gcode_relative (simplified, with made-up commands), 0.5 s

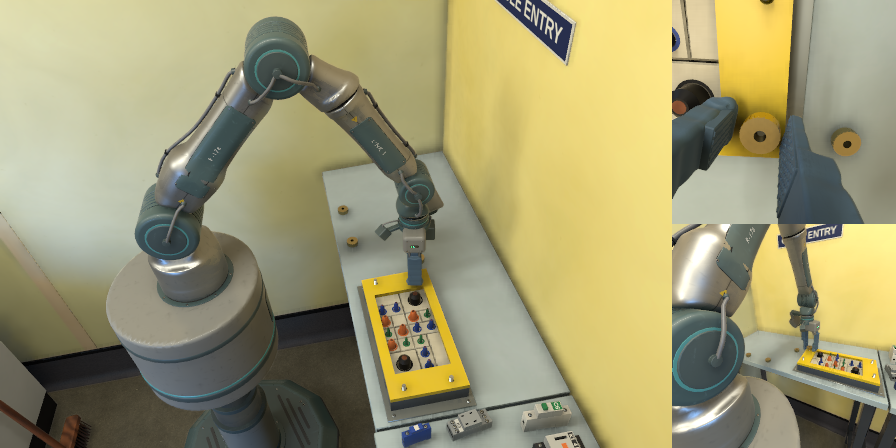R 498 -179 62, 0 0 -100, 54 84 0, 38. Base. Camera 40 -889 973, 27 69 -67, 89 -45 -11

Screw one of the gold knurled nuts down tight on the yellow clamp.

G91 G1 X-16.9 Y-0.5 Z0.4 A-0.1 B-0.1 C59.2 S37.9
